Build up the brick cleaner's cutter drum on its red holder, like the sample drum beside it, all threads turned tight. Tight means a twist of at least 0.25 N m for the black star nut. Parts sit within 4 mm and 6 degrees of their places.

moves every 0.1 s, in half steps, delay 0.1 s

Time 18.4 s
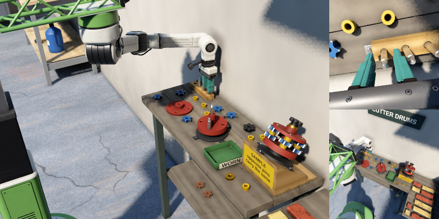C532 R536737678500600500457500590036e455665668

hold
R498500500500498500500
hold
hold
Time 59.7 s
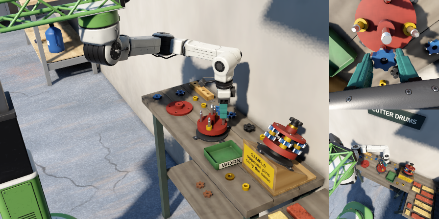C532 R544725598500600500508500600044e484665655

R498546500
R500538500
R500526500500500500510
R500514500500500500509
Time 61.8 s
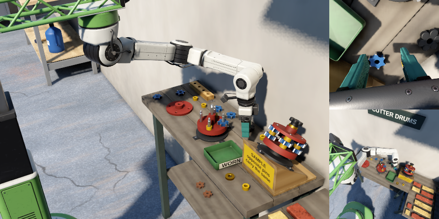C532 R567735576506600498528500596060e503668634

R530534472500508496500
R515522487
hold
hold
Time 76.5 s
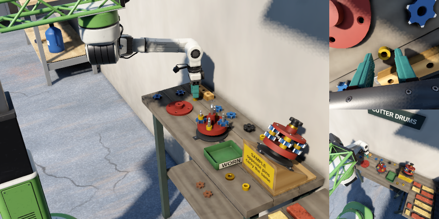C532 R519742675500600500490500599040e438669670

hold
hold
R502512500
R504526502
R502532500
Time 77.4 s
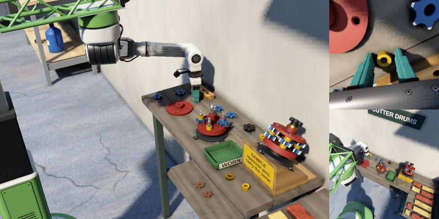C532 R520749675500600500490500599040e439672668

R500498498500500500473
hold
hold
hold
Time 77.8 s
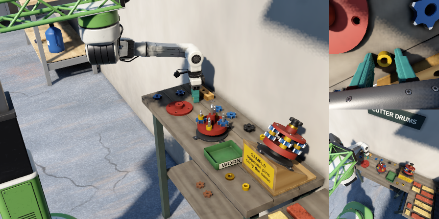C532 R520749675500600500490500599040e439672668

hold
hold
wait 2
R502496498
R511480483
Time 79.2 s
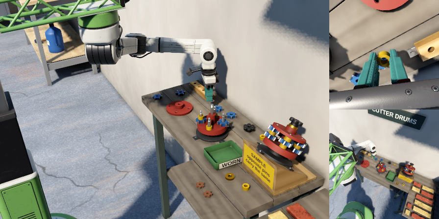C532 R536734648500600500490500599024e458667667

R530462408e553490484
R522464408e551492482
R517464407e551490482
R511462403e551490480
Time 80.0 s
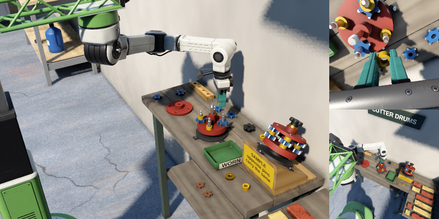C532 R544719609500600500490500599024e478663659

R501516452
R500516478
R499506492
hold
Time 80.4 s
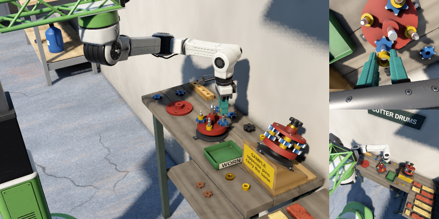C532 R544720598500600500490500599024e484665655

hold
R500510502
R500520502
R500524500
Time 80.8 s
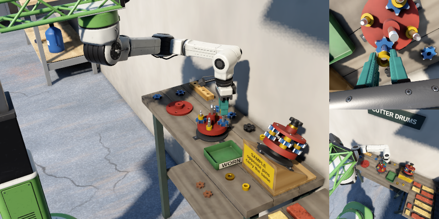C532 R544722598500600500490500599024e484665655

R500526500
R498530500
R498534500
R500528500
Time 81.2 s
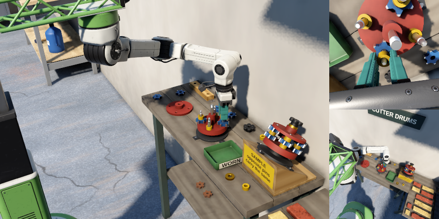C532 R544728598500600500490500599024e483669654

R500520500500500500510
R500510500
hold
hold
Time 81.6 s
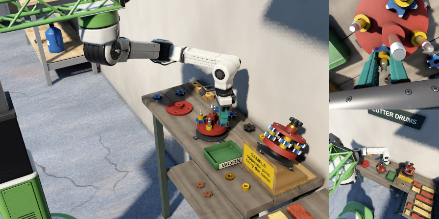C532 R544732598500600500490500599031e482671653

hold
hold
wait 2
R500472500e504480506
R500442504500498500526
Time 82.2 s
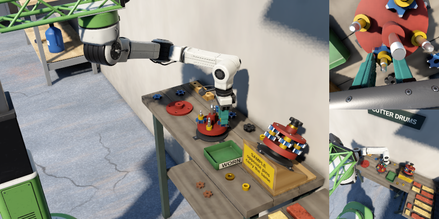C532 R544732598500600500490500599034e482671653

R500424522500492500500
R499426542500486500500
R499454566500476500500
R500490584500468500500e458492529
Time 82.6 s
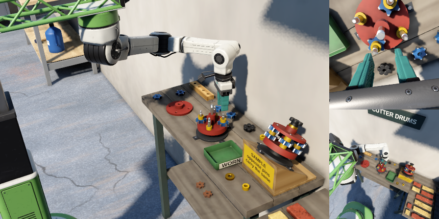C532 R544717604500600500482500598045e481664657

R501516592500466500500e454500527
R501526594500466500500
R499530594500466500500
R501530592500466500500
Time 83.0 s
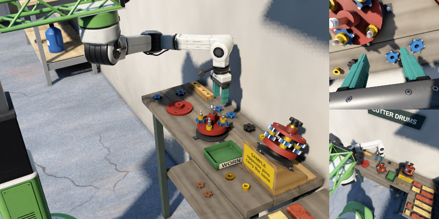C532 R544720624500600500458500591060e472664662

R500538588500468500500
R500546582502470500500e474514506
R499558564502476500500e482518499
R499566544502482500500e487526493
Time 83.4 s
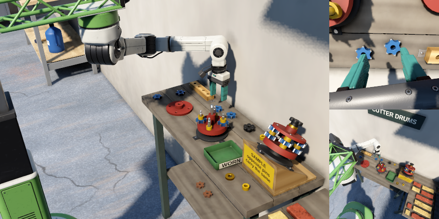C532 R544731644500600500436500577060e464669664

R500562524500490500500e493528490
R501552512e497524490
R500530504e500514494
hold
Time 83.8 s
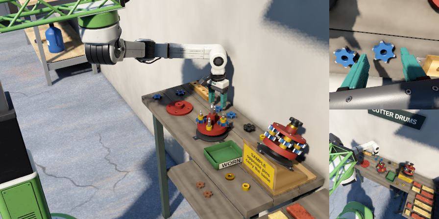C532 R544742648499600500433500574060e463673662

hold
hold
R500512498
R500526498
R500532498
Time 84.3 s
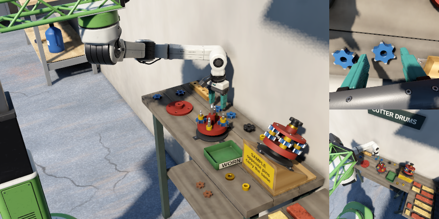C532 R544743648500600500433500574060e463674662

R500526498
R500516498
hold
hold
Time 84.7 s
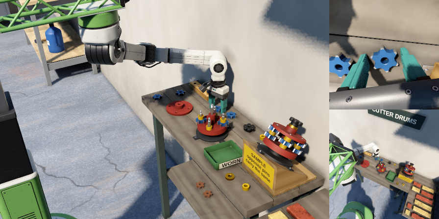C532 R544749647500600500433500574060e464677660

R500498500500500498473
hold
hold
hold
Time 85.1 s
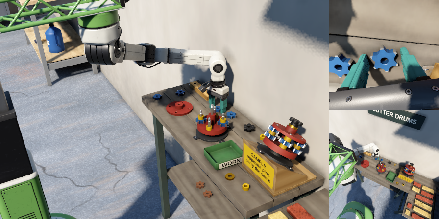C532 R544749648500600500433500574060e463677661

hold
hold
hold
hold
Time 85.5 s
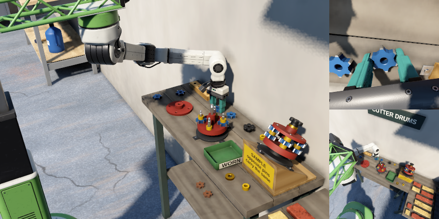C532 R544749648500600500433500574044e463677661

R500494500
R500472498
R497448492
R494428478500496500500e501466516
R491420463500492502500
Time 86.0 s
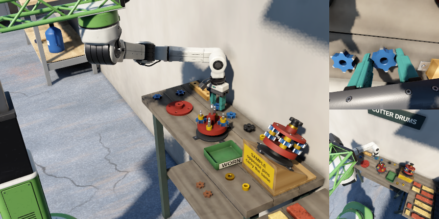C532 R544743647501600500433500574044e463675662

R488426445500490502500
R485438431500488500500
R484446423500486500500
R484452421500484500500e520490497
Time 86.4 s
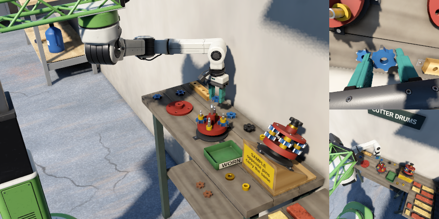C532 R541728636500600500428500569044e463670664

R482458417500484500500e524492494
R482464421498484500500e525500488
R488488439498488500500e519508487
R491512461500492500500
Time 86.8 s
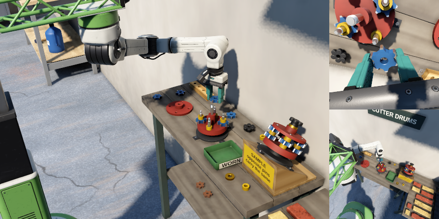C532 R538719618501600500420500560044e468669662

R495514480
hold
hold
R500508502
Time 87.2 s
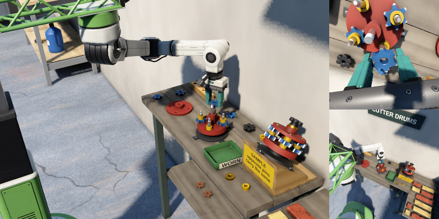C532 R537720613501600500418500557044e469671661

R500520502
R500526500
R500526500
R500530500
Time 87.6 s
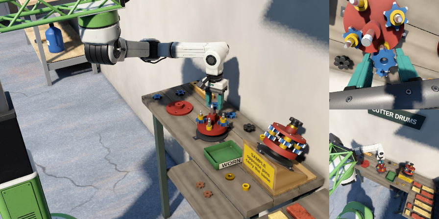C532 R537724613500600500418500557044e469673660

R500532500
R500528498
R500520498500500500510
R500510500500500500509
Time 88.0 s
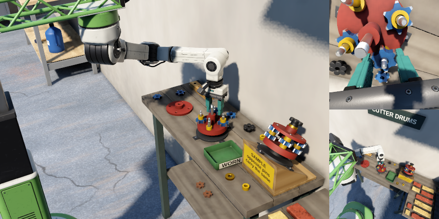C532 R537731613500600500418500557044e468676659

hold
hold
hold
hold
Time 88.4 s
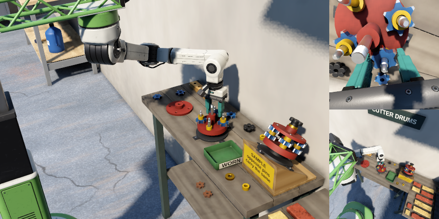C532 R537732613500600500418500557052e468677659

hold
hold
R498470500
R496440506498502502507e507466516
R490424523500508500500
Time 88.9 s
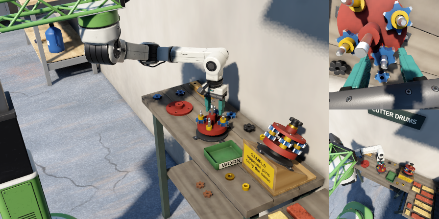C532 R537728613500600500418500557053e468676659

R481426543500512500500
R469458566500518500500
R462496583500524500500
R458522589500526500500e424492525
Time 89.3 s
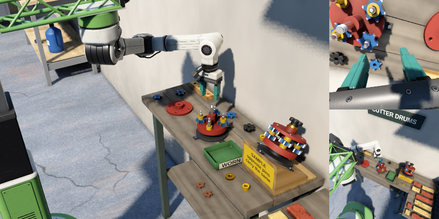C532 R530717627500600500427500568060e458668667

R458530589500526502500e425492521
R460532589500526502500e429496515
R460532589500526500500e431500511
R458532589500526500500e434498509
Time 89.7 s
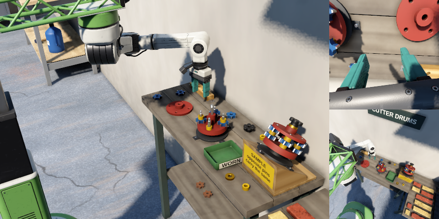C532 R523723644500600500440500580060e446667670

R458532589500524500500e440496506
R460530589500524500500
R460530589500526500500
R460532589502526500500
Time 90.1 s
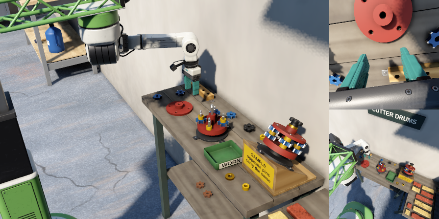C532 R514730664500600499455501590060e433667671

R460532589502526500500
R460532587500526500500e472494500
R460532583500524500500
R469532566502520500500
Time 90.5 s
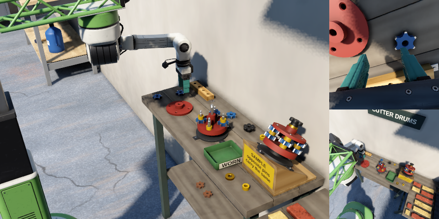C532 R505737683500600499474501596060e425667671

R479530544500514500500
R490518523
hold
hold
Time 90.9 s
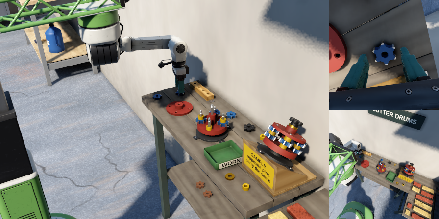C532 R501742691499600499482501598060e423668670

hold
hold
hold
R502500498
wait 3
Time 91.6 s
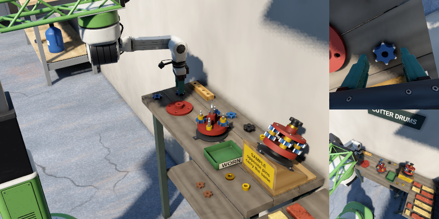C532 R501742691499600499482500598060e423668670

R502512502502502498500
R502526502
R500530500500502500500
R500526500
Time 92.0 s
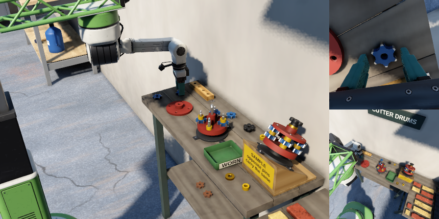C532 R502746691500600500483500598060e423670669

R500516500
hold
hold
R500498500500500500473
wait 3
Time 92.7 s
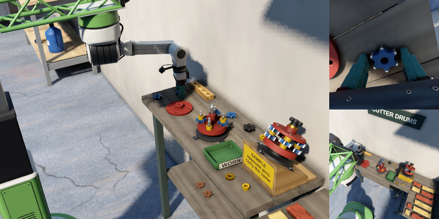C532 R502749691500600500483500599060e424671669

hold
hold
hold
hold
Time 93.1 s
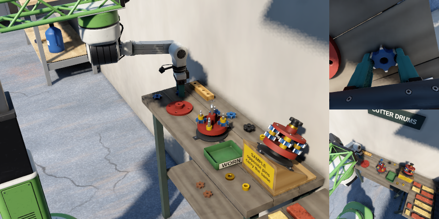C532 R502749691500600500483500599045e424671669

R500496496
R505480482500496500500
R511460461500490500500e496482506
R517452435500486500500e498484506
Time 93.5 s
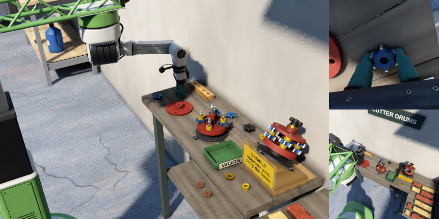C532 R502747690500600500482500598044e424671669

R522456416500482500500e504492504
R526458408500480500500e512494503
R525456406498478500500e518496503
R523458406498478500500e524498502
